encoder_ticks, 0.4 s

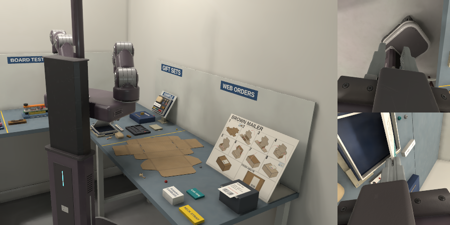R joints -43 41 57 87 -15 -58 -92, 343 146 103, 40 69 -61, 31 52 80, 2. L joints 59 34 37 124 -1 -15 -22, 172 373 107, 0 0 -100, 60 -80 0, 30. Torso joints 828. Base. Camera -1155 -1071 742, 85 45 -29, 48 -88 4
1556,2519,2702,3038,1875,1383,1004,2,2717,2432,2473,3456,2039,1880,1803,30,828,0,0,2048

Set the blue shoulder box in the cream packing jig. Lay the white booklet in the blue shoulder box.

1555,2519,2698,3035,1875,1391,1006,22,2717,2432,2473,3456,2039,1880,1803,30,828,0,0,2048
